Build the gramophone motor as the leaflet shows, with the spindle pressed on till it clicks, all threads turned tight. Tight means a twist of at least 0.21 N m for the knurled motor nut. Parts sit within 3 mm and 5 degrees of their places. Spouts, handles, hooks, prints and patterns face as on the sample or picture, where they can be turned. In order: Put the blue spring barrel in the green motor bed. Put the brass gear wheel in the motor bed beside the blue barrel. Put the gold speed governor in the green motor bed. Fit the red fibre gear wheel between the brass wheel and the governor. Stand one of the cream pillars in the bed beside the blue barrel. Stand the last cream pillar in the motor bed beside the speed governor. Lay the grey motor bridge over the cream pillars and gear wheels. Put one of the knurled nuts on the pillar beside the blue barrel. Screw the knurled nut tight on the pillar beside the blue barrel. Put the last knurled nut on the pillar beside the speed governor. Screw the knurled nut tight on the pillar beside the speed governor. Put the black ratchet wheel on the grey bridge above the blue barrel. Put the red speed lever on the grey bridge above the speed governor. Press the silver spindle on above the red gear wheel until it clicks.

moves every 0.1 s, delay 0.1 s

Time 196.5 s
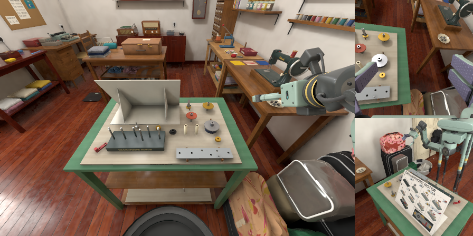C542 R576555334522557579597477489120e586593238

hold
R499494501
R497484503
R494472509499501500500
R491462517499501499500
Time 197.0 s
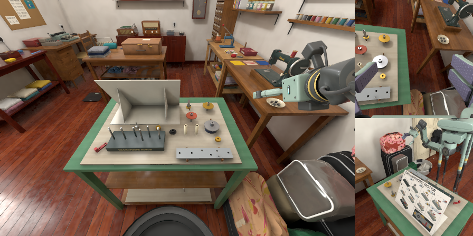C542 R575549336522558578597478489120e587586241

R487458526498501498500e498439514
R485458533497502498500e493433519
R483463538496503498500
R482469544496504498500
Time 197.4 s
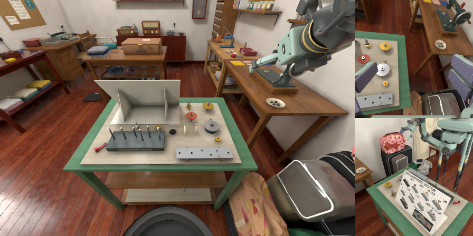C542 R569532349526561575596475488120e585561251

R481475547496504497500
R480479548495504496500e477459547
R479484549494505496500e474470557
R477489551494505496500e471479562
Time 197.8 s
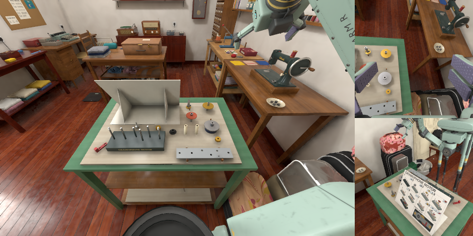C542 R561523368533566568594470484120e576544271

R475493553494505496500e466481561
R475498551494506496500e462483555
R473504550493506496500
R472509549492506497500
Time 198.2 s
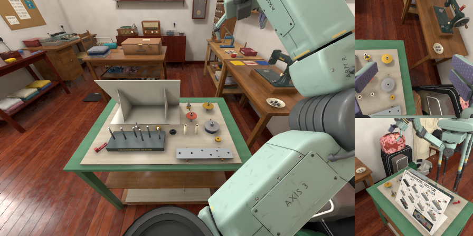C542 R551521389541571558591464480120e560536294

R470515547492506497500
R469520543493507497500
R468526538493507498500
R466530534493506498500
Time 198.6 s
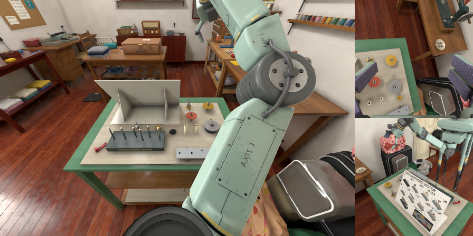C542 R538529407548576544588458476120e539533312

R463535528493506500500
R461539522494506501500
R460542514494506503500
R460541507495506505500
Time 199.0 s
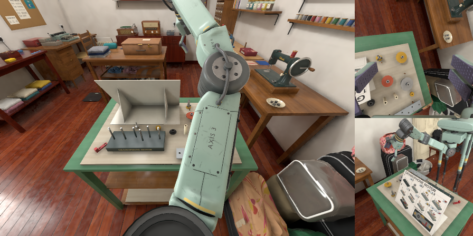C542 R522544417550580532586457472120e522538323

R458539501496506507500
R456537496498505509500
R454534493499504512500
R452529490500504515500
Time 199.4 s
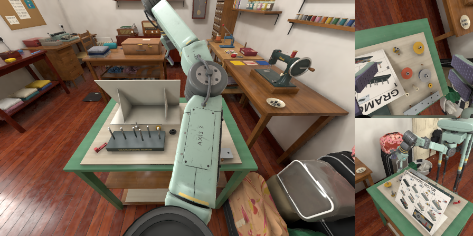C542 R502561415540588526589469466120e518545328

R450521491501504517500
R451513493502503518500
R452504498503503519500
R454497503504502519500
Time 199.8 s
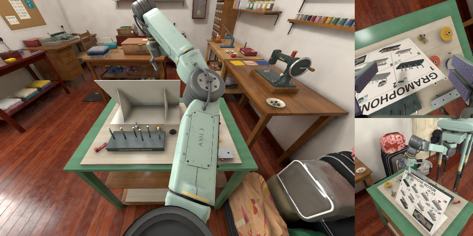C542 R481565413518594528592494461120e517550331

R455493509504502519500
R459492514504501518500
R467496515504501514500
R479504513503501509500
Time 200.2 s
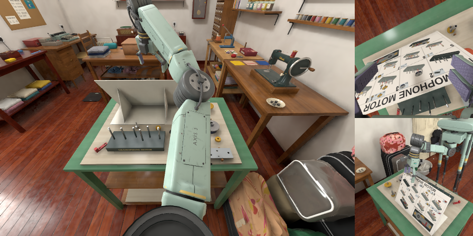C542 R467563418499595532590515459120e510550332

R488507509502500505500
hold
hold
hold
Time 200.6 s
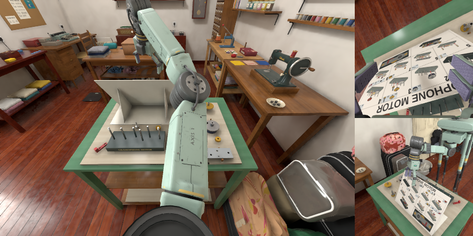C542 R464564420495594534589519460120e509552333

R502501500500500500460
R511502500500500500460
R522504499500500500460
R537506500500500499460
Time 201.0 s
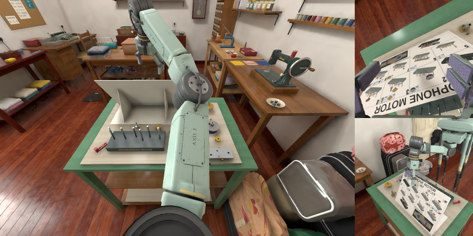C542 R470566420495594534589519460102e513553333

R549507501499499499460
R556509501499499499460
R558512499499499498460e536513492
R557516495499499498462
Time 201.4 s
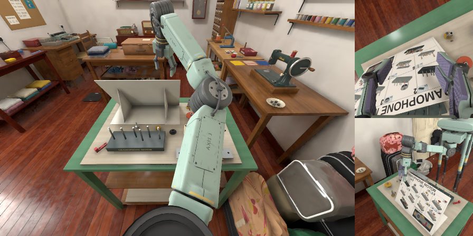C542 R493570420497594533590517461076e527556330

R556518492499500498500
R554520489499500498500
R551523485499500497500e542510479
R549527480499500497500e544511475
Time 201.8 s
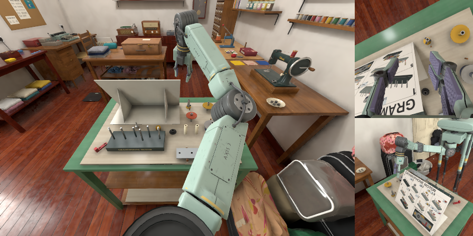C542 R512577416499595532591514461047e545562323

R546529476499500497500
R541531473499500498500
R537534470499500497500
R533535468499500497500
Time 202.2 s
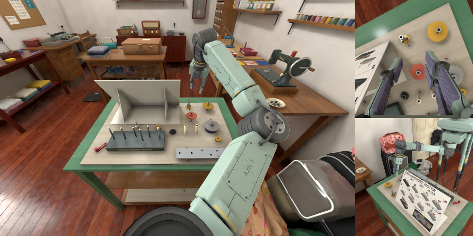C542 R530590404503595532591510461042e562571310

R531536466499499496500
R527538464500499496500
R524539463500499496500
R521538464500499496500
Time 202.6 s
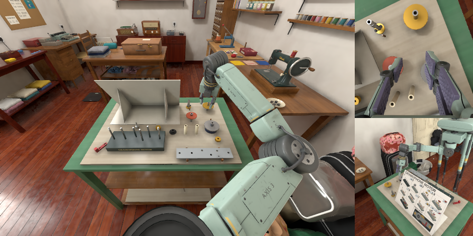C542 R543608388509594533592504462042e575582295

R519536467500498496500
R515529475500498496500
R511520485500498497500
R506511492
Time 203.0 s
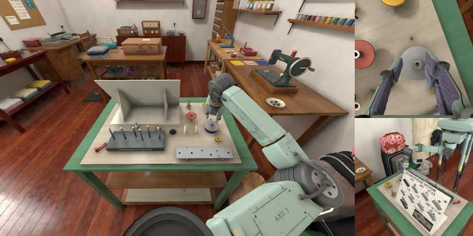C542 R548618379512593534593500464042e581589282

hold
R500500500
hold
R500501500
